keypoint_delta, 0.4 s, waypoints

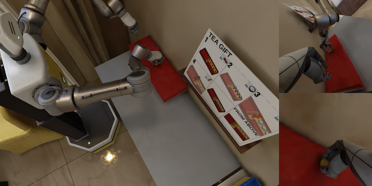R 54 1064 690, 4 100 0, 95 -4 32, 20, tips 16 33 133, 27 68 135, 7 70 135, -11 46 60. L -95 965 871, 26 96 4, -67 15 73, 7, tips 16 -34 134, 17 -67 136, 7 -47 80, -11 -43 71. Base. Camera 1169, -6 92 39, 100 6 0

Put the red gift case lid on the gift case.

R500502500514500505485501495t495530488i496482493m500486495r500500500 L500500500503499497497501503t500500500i500500500m500500499r500500500 B500500500
